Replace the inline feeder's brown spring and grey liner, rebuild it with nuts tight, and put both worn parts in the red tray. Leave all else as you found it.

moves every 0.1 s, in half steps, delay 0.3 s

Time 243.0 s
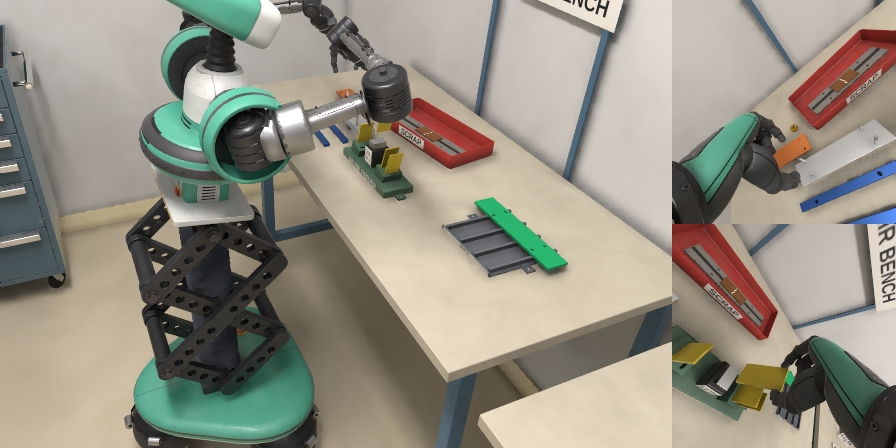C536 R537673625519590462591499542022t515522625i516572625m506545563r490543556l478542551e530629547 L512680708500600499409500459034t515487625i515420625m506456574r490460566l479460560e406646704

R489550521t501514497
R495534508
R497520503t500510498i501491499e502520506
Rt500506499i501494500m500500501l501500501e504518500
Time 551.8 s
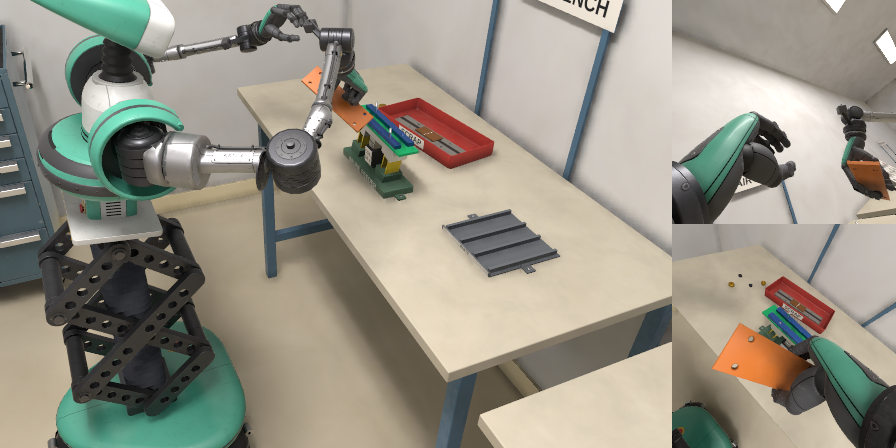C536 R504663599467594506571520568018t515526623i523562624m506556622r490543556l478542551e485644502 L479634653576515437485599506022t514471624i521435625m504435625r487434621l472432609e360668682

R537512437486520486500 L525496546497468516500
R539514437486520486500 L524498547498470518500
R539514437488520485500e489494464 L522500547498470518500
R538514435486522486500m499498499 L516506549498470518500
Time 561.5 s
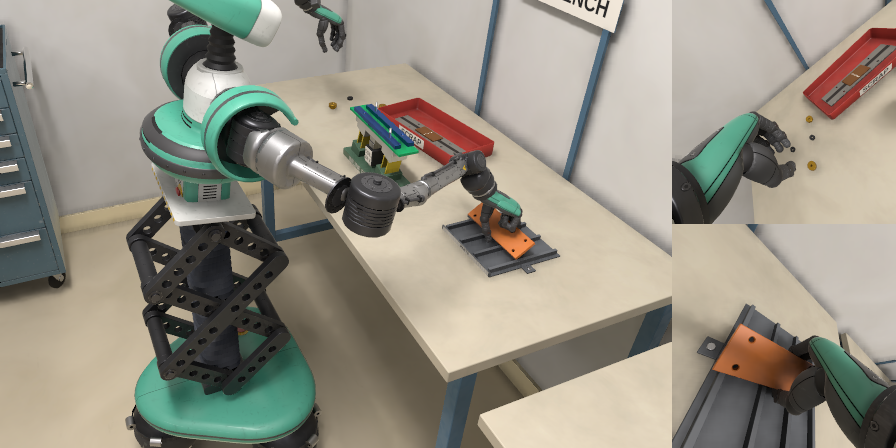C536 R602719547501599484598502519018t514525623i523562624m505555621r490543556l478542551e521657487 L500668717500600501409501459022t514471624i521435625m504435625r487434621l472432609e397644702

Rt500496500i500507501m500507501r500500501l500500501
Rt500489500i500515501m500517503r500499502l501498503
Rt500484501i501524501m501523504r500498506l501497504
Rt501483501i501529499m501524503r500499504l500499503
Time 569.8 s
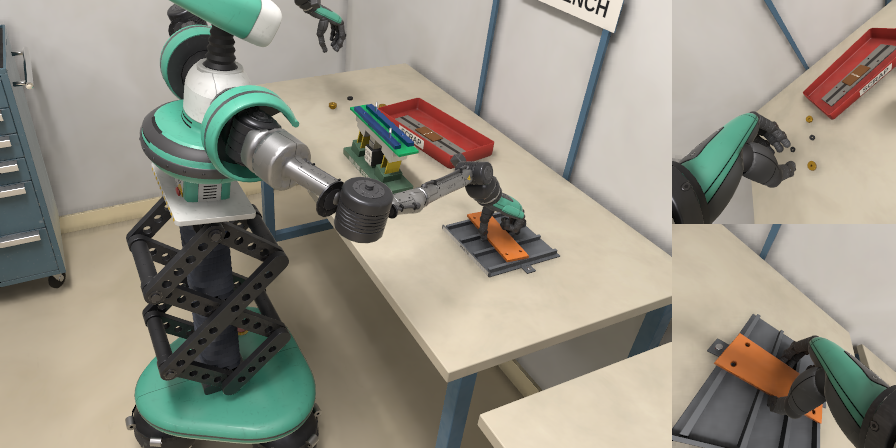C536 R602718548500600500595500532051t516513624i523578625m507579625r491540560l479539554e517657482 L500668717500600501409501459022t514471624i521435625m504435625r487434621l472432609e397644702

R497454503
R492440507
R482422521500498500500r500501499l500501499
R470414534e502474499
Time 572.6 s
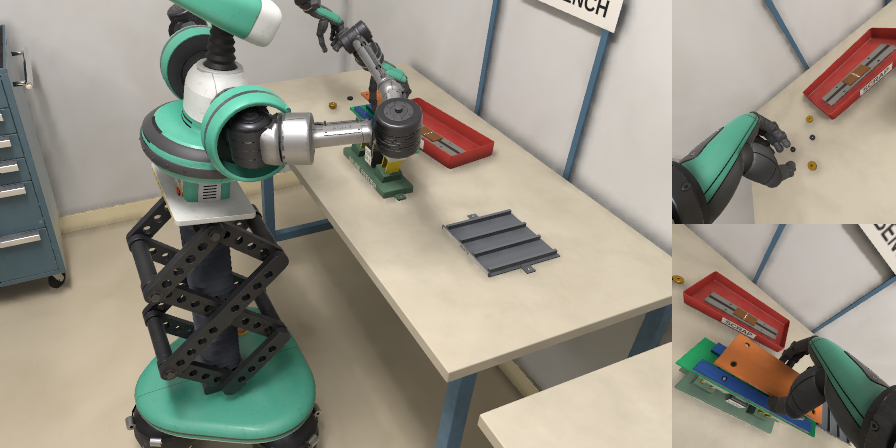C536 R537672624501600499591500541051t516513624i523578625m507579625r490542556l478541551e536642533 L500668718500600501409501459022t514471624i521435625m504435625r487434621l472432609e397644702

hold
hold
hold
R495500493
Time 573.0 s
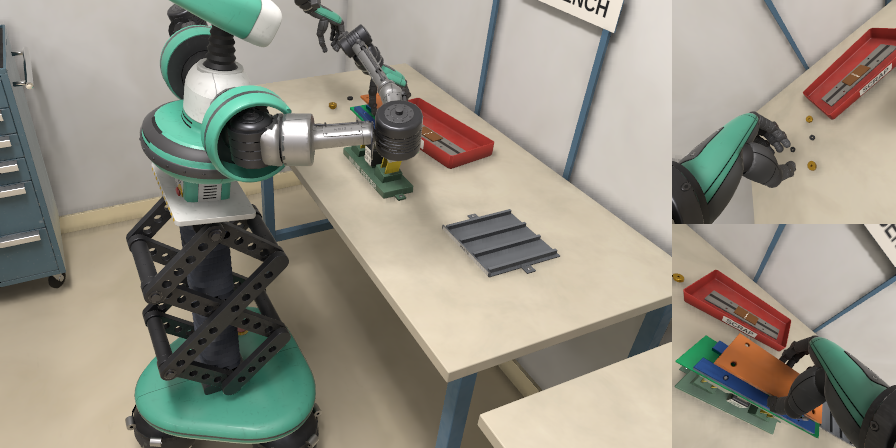C536 R537674624501600499591500541051t516513624i523578625m507579625r490542556l478541551e536643533 L500668717500600501409501459022t514471624i521435625m504435625r487434621l472432609e397644702

R491500488501500502500
R490500489
R493500494
R497500497
hold
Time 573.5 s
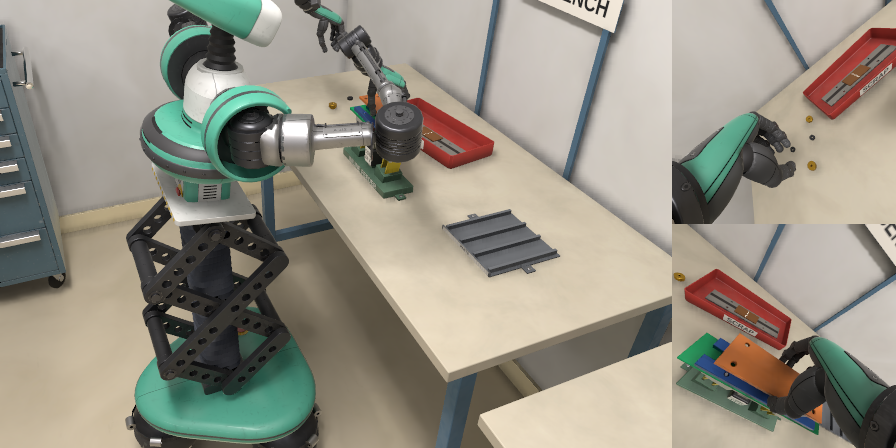C536 R536674623500600500591500541051t516513624i523578625m507579625r490542556l478541551e536643531 L500668718500600501409501459022t514471624i521435625m504435625r487434621l472432609e397644702

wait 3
R499500498
R499502498502502499500
R499506498
R500506500
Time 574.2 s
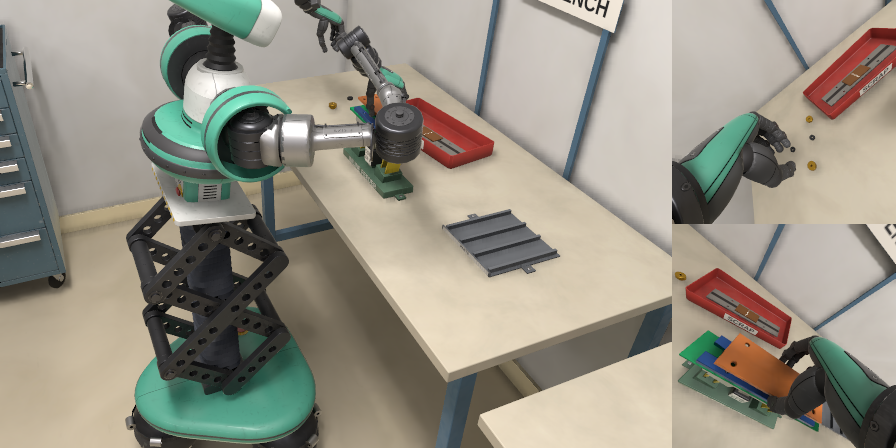C536 R536674622500600500591500541051t516513624i523578625m507579625r490542556l478541551e536643531 L500668717500600501409501459022t514471624i521435625m504435625r487434621l472432609e397644702

R500506500
R500506500
R500506500e499496498
R500508500
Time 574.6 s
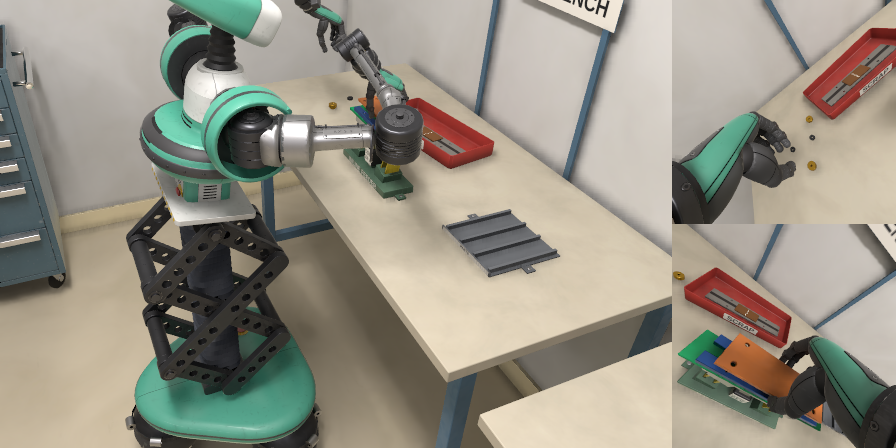C536 R536676622500600501592500540051t516513624i523578625m507579625r490542556l478541551e536644530 L500668717500600501409501459022t514471624i521435625m504435625r487434621l472432609e397644702

R500508500
R499510498
R500508500
R500510500
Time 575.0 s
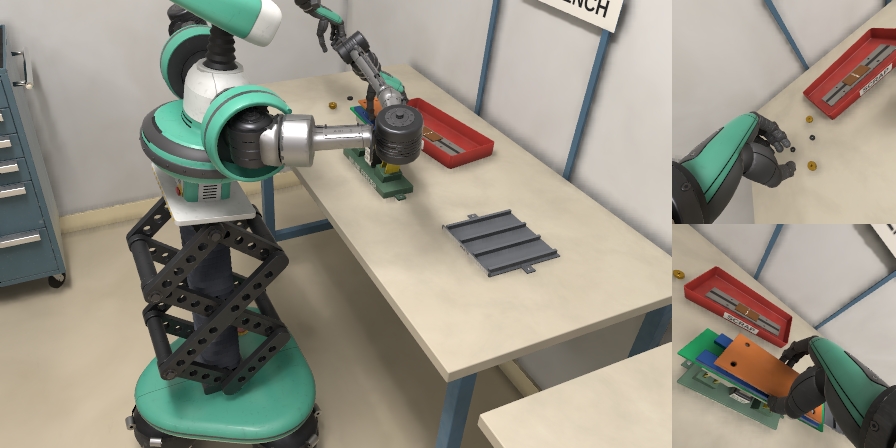C536 R536677622500600501592500540051t516513624i523578625m507579625r490542556l478541551e536644530 L500668717500600501409501459022t514471624i521435625m504435625r487434621l472432609e397644701

R498510501
R499510498
R499510498
R500510500
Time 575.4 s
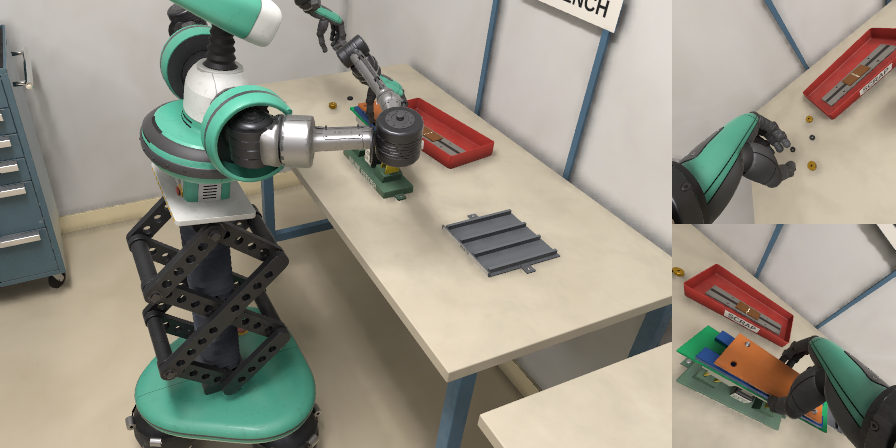C536 R536680622500600501592500540051t516513624i523578625m507579625r490542556l478541551e536645530 L500668717500600501409501459022t514471624i521435625m504435625r487434621l472432609e397644701

R500510500
R500508500
R499506498
hold
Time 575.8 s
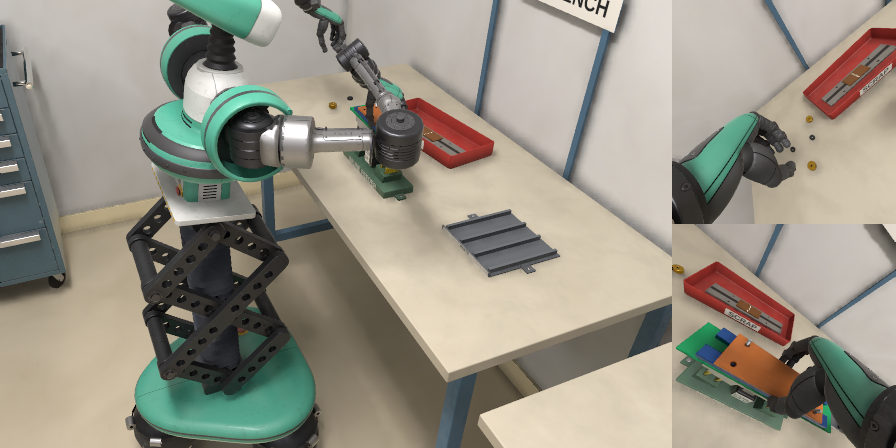C536 R536682622500600501592500540051t516513624i524578625m507579625r490542556l478541551e536646530 L500668717500600501409501459022t514471624i521435625m504435625r487434621l472432609e397644701

hold
R500498500
hold
R500500500
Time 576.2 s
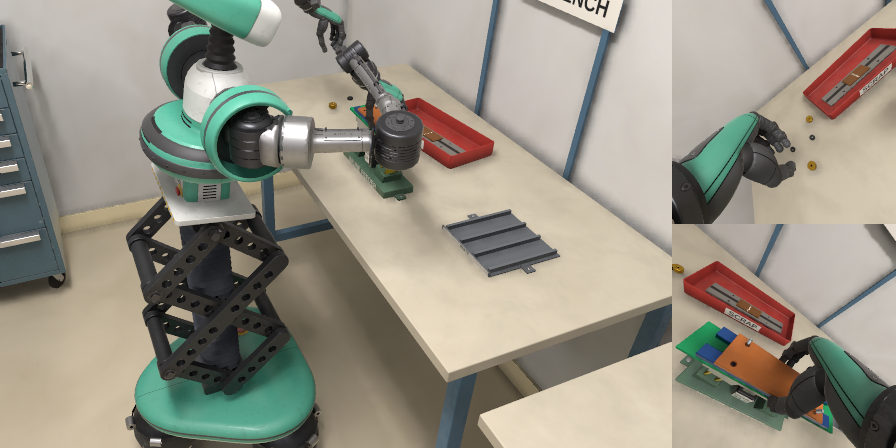C536 R536683622500600501592500540051t516513624i524578625m507579625r490542556l478541551e536647529 L500668717500600501409501459022t514471624i521435625m504435625r487434621l472432609e397644701

hold
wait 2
Rt500511499i500495500m499494499r500501500 L512508504
Rt500501500i500499500m500499500r500500499 L527522509
R500498500t500499500i500501500m500501500r500499500 L544542516
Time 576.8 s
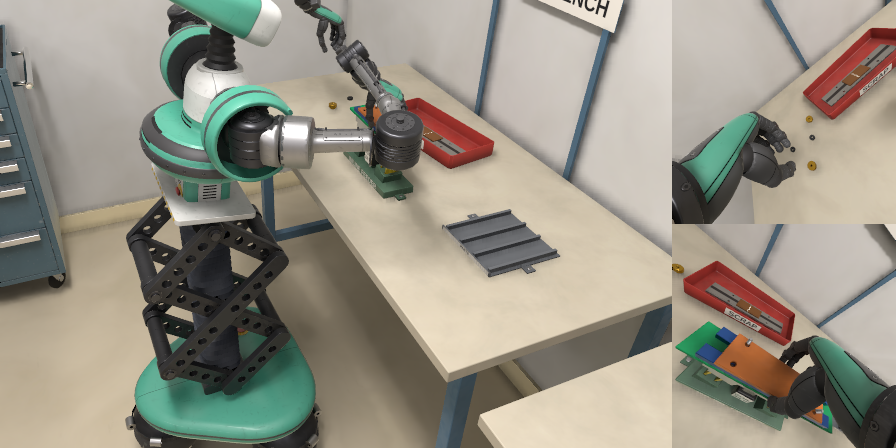C536 R536682622500600501592500540051t516513624i523578625m507578625r490542556l478541551e536647530 L500668717500600501409501459022t514471624i521435625m504435625r487434621l472432609e397644701

R500494500t500499500i500501500m500502500r500499500 L557556522
R500482500t500498500i500502500m500502500 L564568523
R499468498t500498500i500503500m500502500r500501500 L564576523
R505454490t500495500i500506500m500506500r500500503l500499502 L557584522499500498500
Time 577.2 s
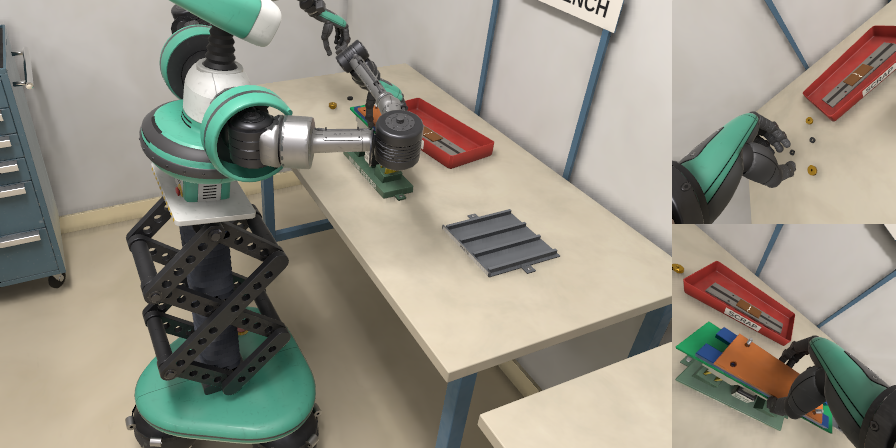C536 R536682622500600501592500540054t516511625i524579626m506580625r490542556l478541551e536647530 L505673719500600500409500459022t514471624i521435625m504435625r487434621l472432609e400643702

R512446474t500497500r500499503l500498505 L552588519
R526446448r500499507l500499504 L544592516e550508503
R539450422 L537594514
R548460405r500499503l501500502e484494406 L527590509
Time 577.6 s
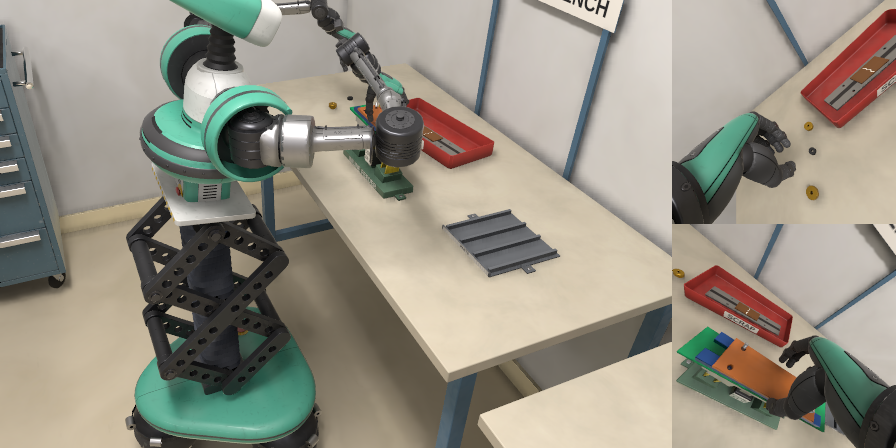C536 R536677622500600501592500540060t516508625i524583626m506583625r490542557l478541551e536644530 L517688724500600500409500459022t514471624i521435625m504435625r487434621l472432609e411643704

R553468400r500500502e476494400 L517584505
R550476398497498499500r500500502 L507562502
R550480398l500500502 L500544500500500500500
R552484398r500500502 L500522500
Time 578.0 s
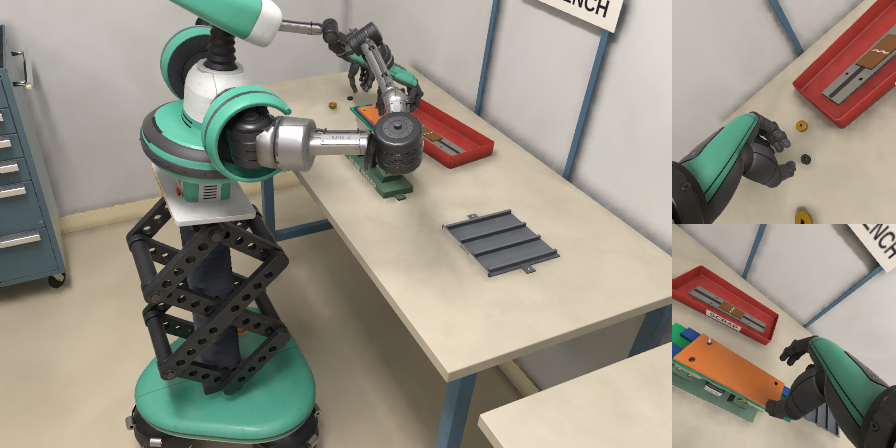C536 R543667608500600501592500540065t515507625i524586626m506587625r490540563l478540556e534642515 L525708727500600500409500459022t514471624i521435625m504435625r487434621l472432609e420646704

R554488397l500500502 L500512500
R554490397 L500504500
R552492398e446500428
R552496398
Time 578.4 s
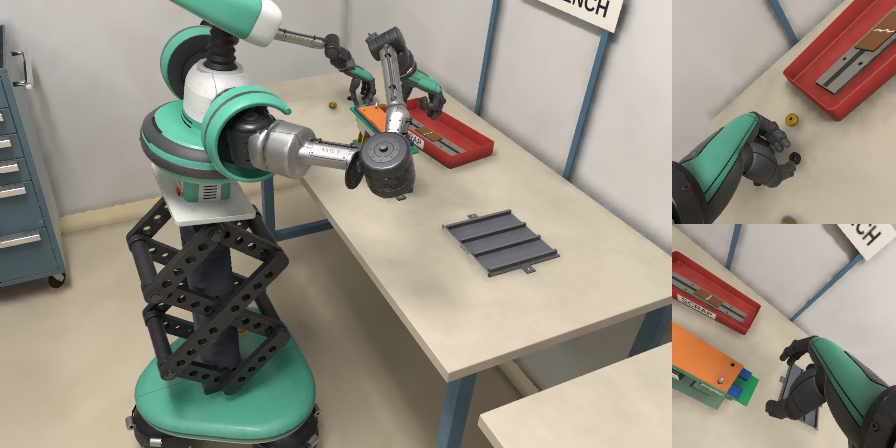C536 R554662587500600500591500541065t515506625i524586626m506587625r490540565l479539558e527643496 L526718727500600500409500459022t514471624i521435625m504435625r487434621l472432609e423649704

R552498398
R553504400
R553508400
R551514402
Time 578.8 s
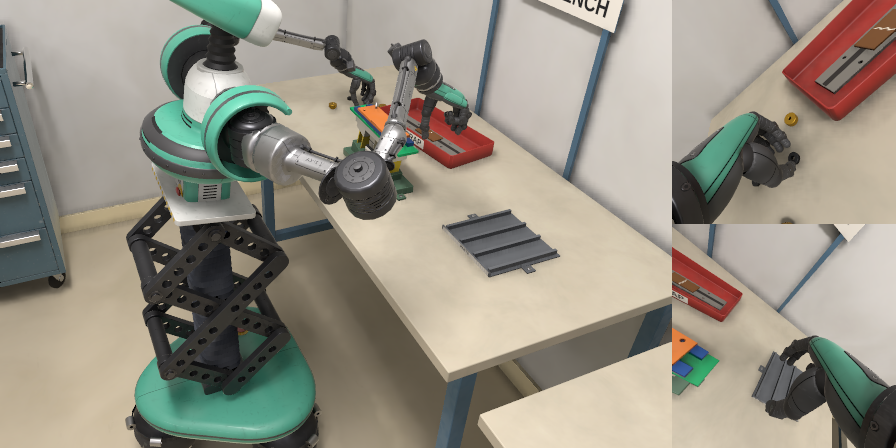C536 R565661566500600500591500541065t515506625i524586626m506587625r490540566l479539559e516644480 L526718728500600500409500459022t514471624i521435625m504435625r487434621l472432609e423649704

R547518408
R535522432
R522524456
R511520479
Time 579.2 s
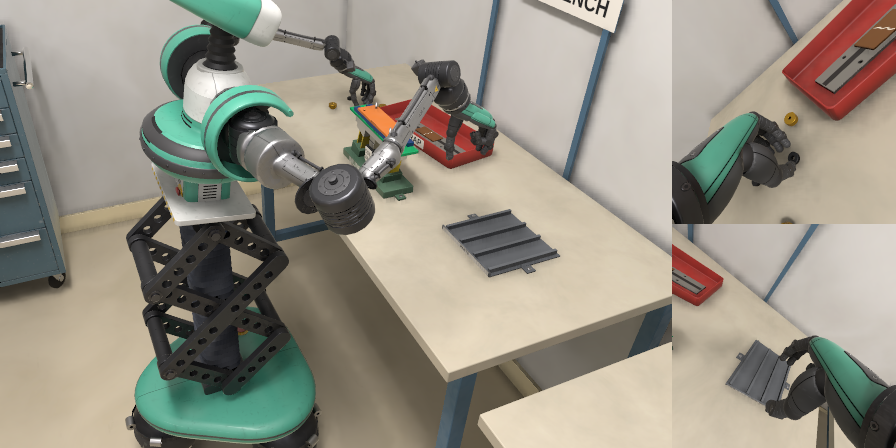C536 R577663545500600500591500541065t515506625i524586626m506587625r490540566l479539559e506646472 L526718727500600500409500459022t514471624i521435625m504435625r487434621l472432609e423649704

R505512492
R499506498
hold
R500500500
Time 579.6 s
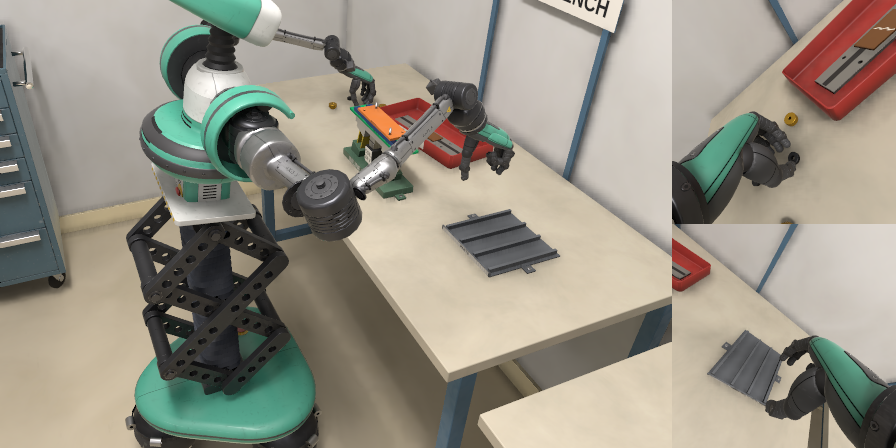C536 R582667534500600500591500541065t515506625i524586626m506587625r490540566l479539559e501646468 L526718727500600500409500459022t514471624i521435625m504435625r487434621l472432609e423649704

hold
hold
Lt500505501i500494502m500504498r500501500
Lt500517503i498481503m500515486r501512493l502506499
Lt500530501i496469500m501523467r502524476l505519489
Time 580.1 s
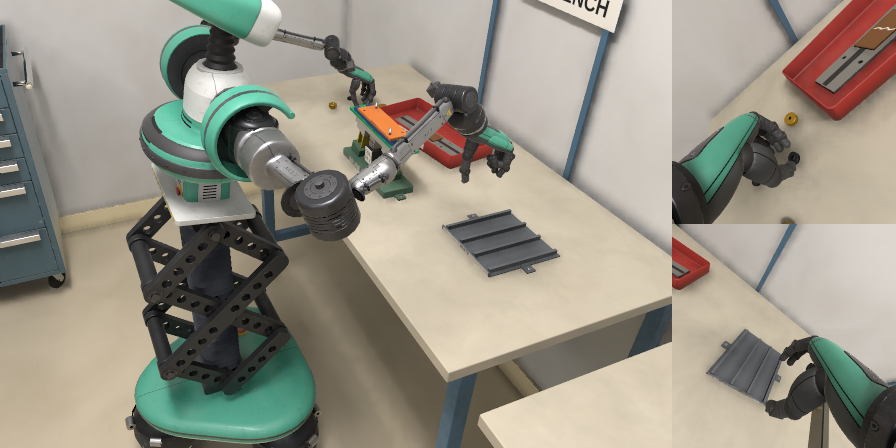C536 R582668534500600500591500541065t515506625i524586626m506587625r490540566l479539559e501646468 L526718728500600500409500459022t514471624i521435625m504435625r487434621l472432609e423649704

Lt501534498i495468497m502517457r503525455l507528471
Lt501525496i496479496r502513457l505521460
Lr500502474l501509467
Lm500500495r500499491l500501482
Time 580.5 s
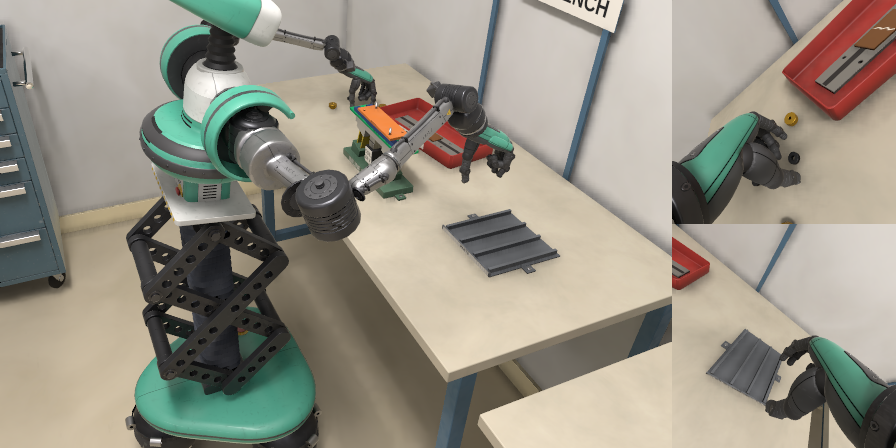C536 R582668534500600500591500541065t515506625i524586626m506587625r490540566l479539559e501646468 L526718728500600500409500459046t514493627i518410627m505455600r489454605l476446602e423649704

Lm500499496l500500495
Lr500500498l501500498
Ll501500498
Lt500492502i500502501r500499498l500499496
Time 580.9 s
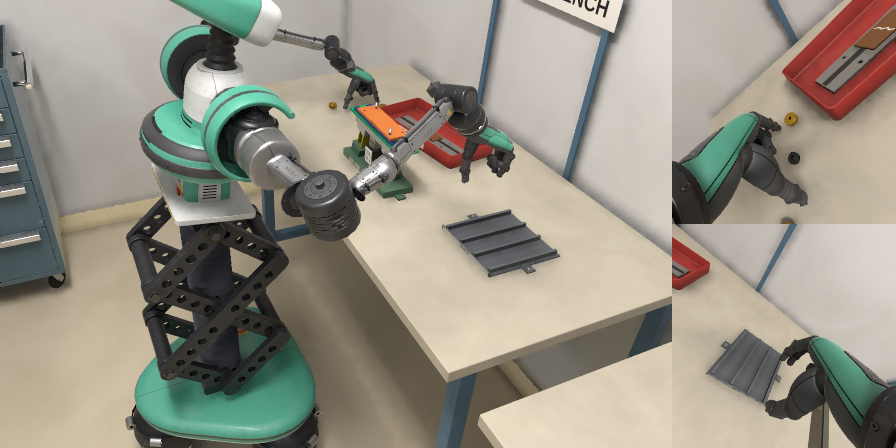C536 R582668534500600500591500541065t515506625i524586626m506587625r490540566l479539559e501646468 L526718728500600500409500459071t515512623i515395624m506458577r490461569l479462563e423649704

L500502500t500486502i500508502
L497502499t500485500i500511502r500499499
L497504499t500488495i500513500
L497504499t500490489i500511495
L497504499t501489484i500510489
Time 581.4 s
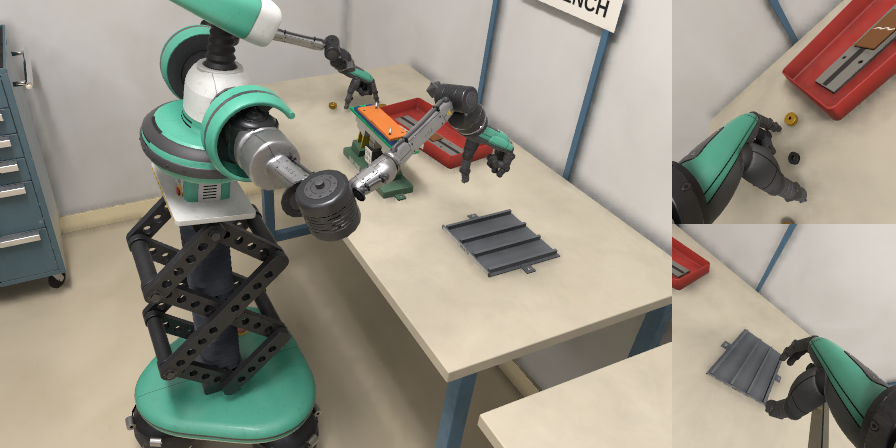C536 R582668534500600500591500541065t515506625i524586626m506587625r490540566l479539559e501646468 L526718728500600500409500459063t515505624i515398625m506457574r490460567l479461560e423649704

L497504499t501490487i501511483
Lt501488492i501510487
L500504500t500491497i501510493
L500504500500498500500t500497499i500499501
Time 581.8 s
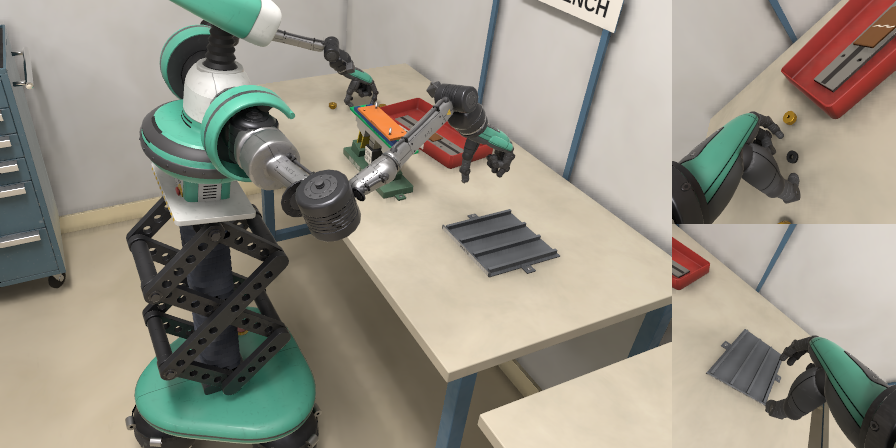C536 R582668534500600500591500541065t515506625i524586626m506587625r490540566l479539559e501646468 L526719727500600500409500459038t516489614i515415621m506457574r490460566l479461559e423649704

L499504498t500493498i500503498m500500498r500500498l500500499
L499504498t501500500i500504499m500499500r500500499l500501500
L500504500i501506499m500500501r500500501
L500504500t500503500i500501500m500500501r500500501l501500501
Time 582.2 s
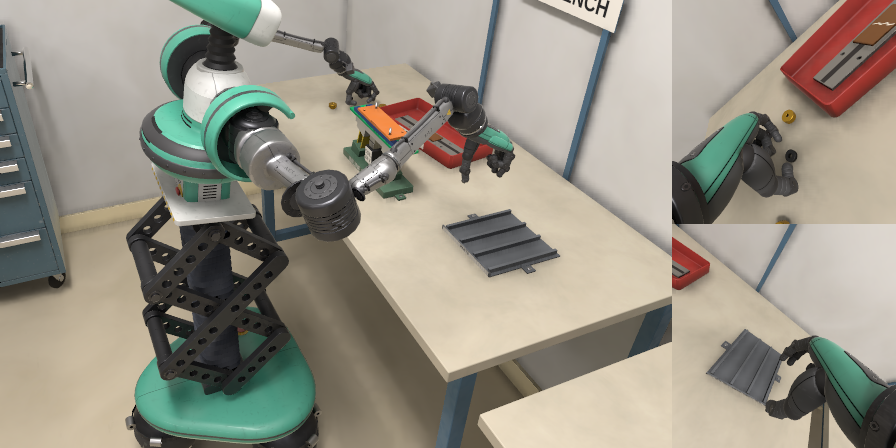C536 R582668534500600500591500541065t515506625i524586626m506587625r490540566l479539559e501646468 L525720727500600500409500459021t517477606i516426608m506457574r490460566l479461559e423649704

L500504500t500494498i501506498m500500498r500500499l501499499
L500506500t500499500i500501500m500500499r500499500l501500500
L500508500t500498500i501504500
L500510500t500502501i500498501m500500501r500500501l500500501
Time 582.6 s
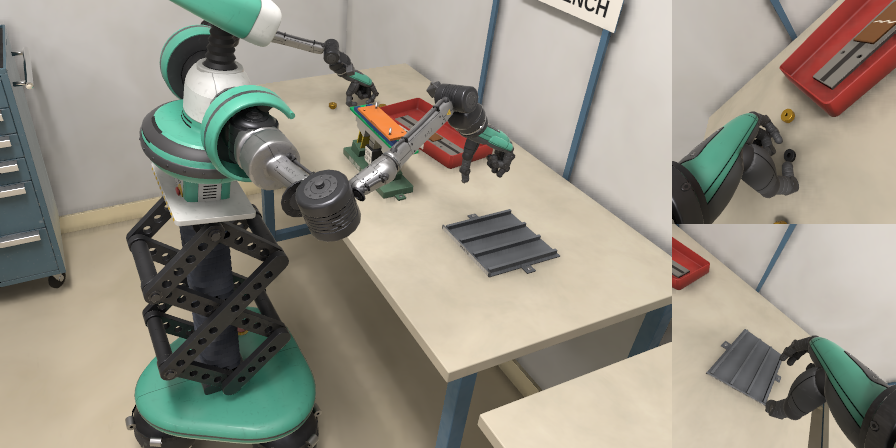C536 R582668534500600500591500541065t515506625i524586626m506587625r490540566l479539559e501646468 L525721727500600500409500458019t517477606i517430608m506456575r490460566l478461559e423649704

L498510501m500500501
L498510501
L500510500
L500510500
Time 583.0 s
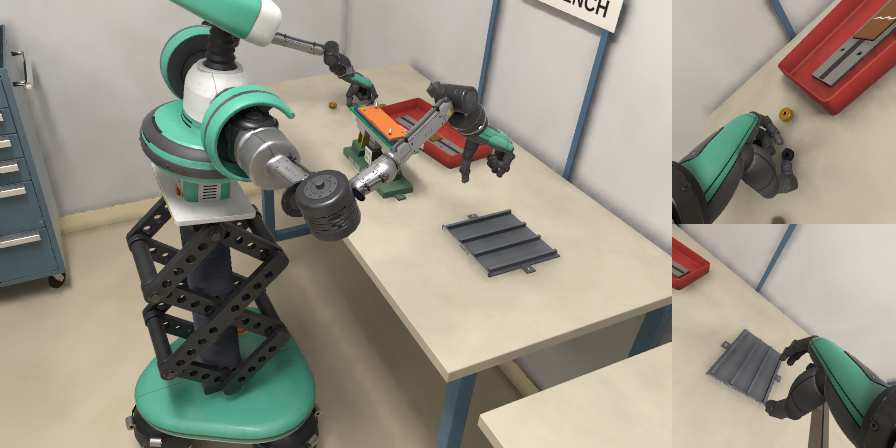C536 R582668534500600500591500541065t515506625i524586626m506587625r490540566l479539559e501646468 L526723727500600500409500458015t517474606i518433607m506456573r490459566l479461560e423650704

L500510500
L500510500
L500500500
Li499499501
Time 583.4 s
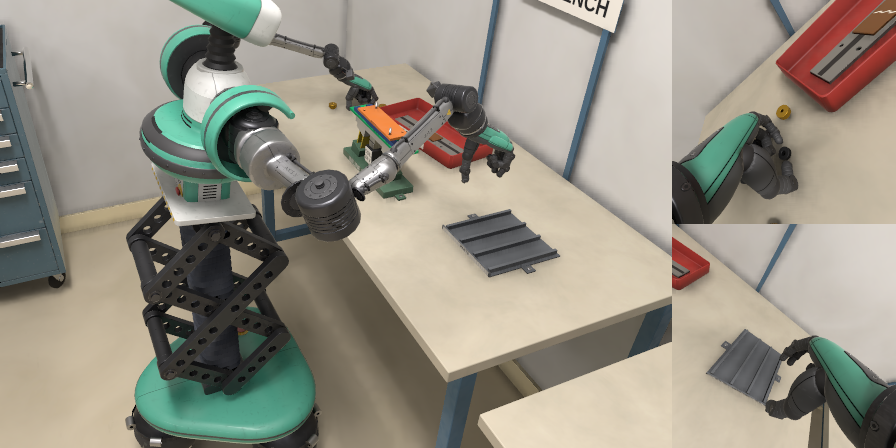C536 R582668534500600500591500541065t515506625i524586626m506587625r490540566l479539559e501646468 L525725727500600500409500458017t517475606i517431607m506456574r490460566l479461560e424651704

L500500500
hold
hold
hold
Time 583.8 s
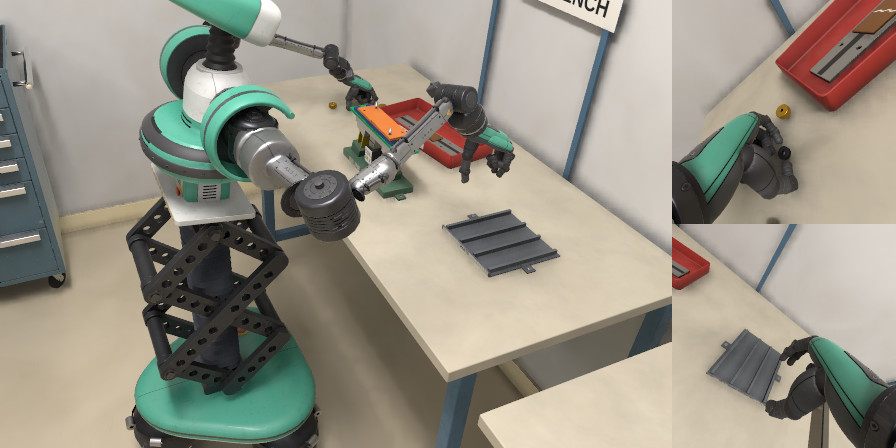C536 R582668534500600500591500541065t515506625i524586626m506587625r490540566l479539559e501646468 L525725727500600500409500458017t517475606i517431607m506456574r490460566l479461560e424651704

L500500500t500499500i500501501
Lt500495500i500504500
Li500505500
Li500505500
Li500505500
Lt500499500i500505500
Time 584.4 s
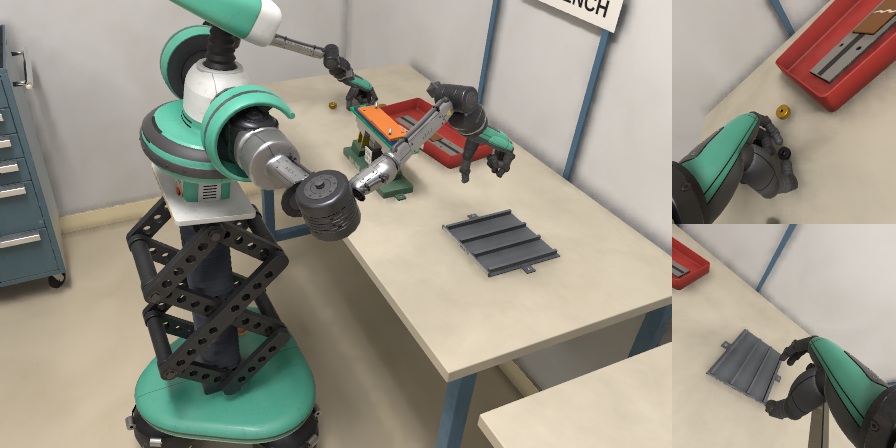C536 R582668534500600500591500541065t515506625i524586626m506587625r490540566l479539559e501646468 L525725727500600500409500458013t517473606i517433608m506457574r490460566l479461560e424651704

Lt500498500i500505500
Lt500501500i500501500r500500499
L500502500t501498499i501502499m500500497r500500497l500500498
hold
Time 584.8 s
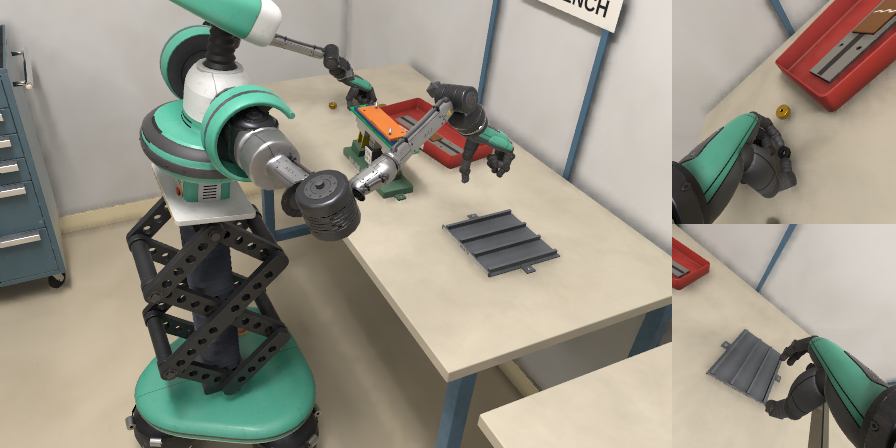C536 R582668534500600500591500541065t515506625i524586626m506587625r490540566l479539559e501646468 L525725727500600500409500458008t517471606i518438608m506457574r490460566l479461560e424651704

Lt501496499i501504499m500500497r500500497l501500497
Li500504499m500500497r500500497
Lt500497499m500500497r500500497l501499498
Lm500500497r500500497l500500498
hold
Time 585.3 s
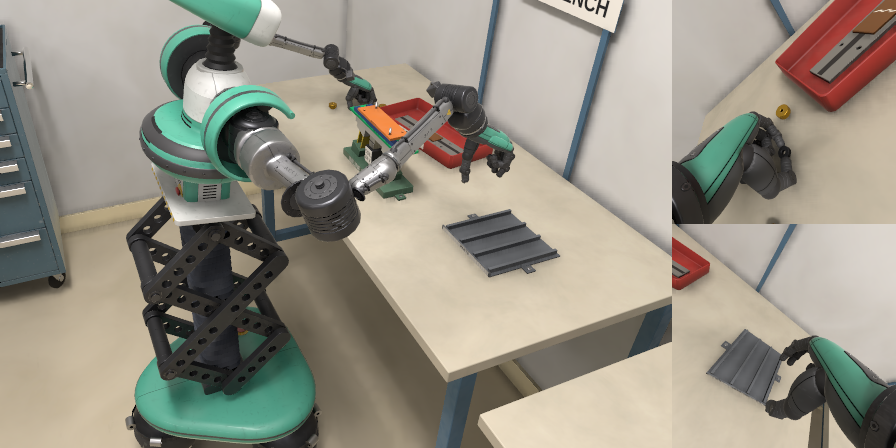C536 R582668534500600500591500541065t515506625i524586626m506587625r490540566l479539559e501646468 L525725727500600500409500458007t518469606i519439607m506457571r490460563l479461558e424651704

Lm500500497r500499497l500500498
hold
L500498500
L500488500m500499499r500499499l500499499
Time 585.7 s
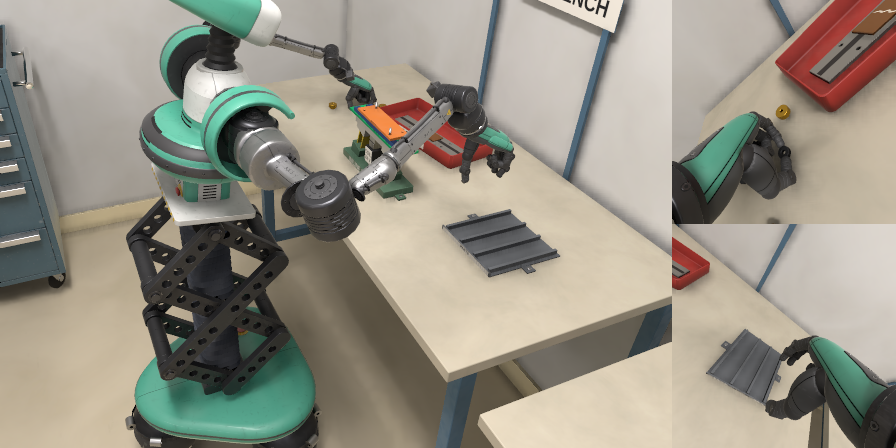C536 R582668534500600500591500541065t515506625i524586626m506587625r490540566l479539559e501646468 L525725727500600500409500458006t518469606i518439608m506456567r490460560l479461555e424651704

L500474500
L499454496
L500434489
L502420470
